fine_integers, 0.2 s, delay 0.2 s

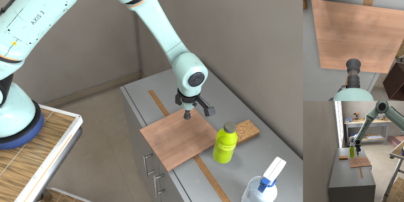R 509 -544 109, 0 0 -100, -94 35 0, 40. Camera -32 -651 755, 64 28 -72, 34 -94 -6
50902,-54411,10852,17948,-25782,66,4000

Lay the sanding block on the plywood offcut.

53962,-63611,12722,17966,-25785,22,4000
